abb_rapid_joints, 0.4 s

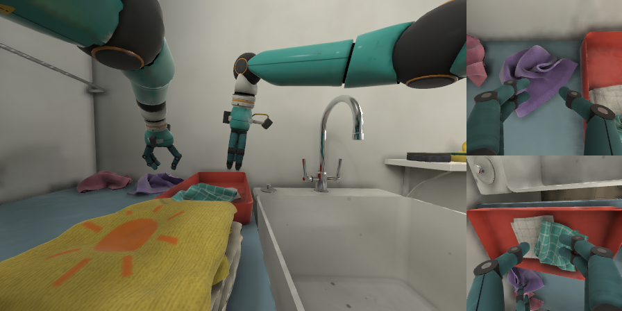R joints 107 36 -62 68 80 -87 -122, 642 -31 125, 27 13 -96, -96 9 -26, 46, tips 0 -32 146, 12 31 146, -12 31 147. L joints 121 -3 112 53 -85 -60 57, 770 216 98, 53 6 -85, -7 -99 -11, 46, tips 0 32 145, 12 -31 146, -12 -31 146. Torso joints 435. Base. Head -3 3. Camera 195 -5 161, 100 -5 -5, -5 -100 0
T_ROB_R: MoveAbsJ [107.5,36.3,-62.4,67.5,80.1,-86.7,-122.0], vmax, fine, tool0;
T_ROB_R: g_MoveTo 45.6;
T_ROB_R: Set_thumb [0.0,-32.0,145.6];
T_ROB_R: Set_index [11.5,30.5,146.3];
T_ROB_R: Set_middle [-11.5,30.9,146.6];
T_ROB_L: MoveAbsJ [121.0,-3.1,112.4,52.7,-84.8,-59.6,57.1], vmax, fine, tool0;
T_ROB_L: g_MoveTo 45.7;
T_ROB_L: Set_thumb [0.0,32.0,145.2];
T_ROB_L: Set_index [11.5,-30.9,146.4];
T_ROB_L: Set_middle [-11.5,-30.8,146.2];
Set_torso [435.5];
Set_base [0.0,0.0,0.0];
Set_head [-2.9,2.8];

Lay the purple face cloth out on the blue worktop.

T_ROB_R: g_MoveTo 45.8;
T_ROB_R: Set_thumb [0.0,-31.8,145.5];
T_ROB_R: Set_index [11.5,30.9,146.7];
T_ROB_R: Set_middle [-11.5,31.3,147.0];
T_ROB_L: MoveAbsJ [120.6,-3.3,112.3,52.8,-84.4,-58.8,56.3], vmax, fine, tool0;
T_ROB_L: g_MoveTo 45.9;
T_ROB_L: Set_thumb [0.0,32.1,144.9];
T_ROB_L: Set_index [11.5,-31.0,146.3];
T_ROB_L: Set_middle [-11.5,-31.7,146.7];
Set_base [-0.1,0.1,0.0];
Set_head [-2.8,2.9];
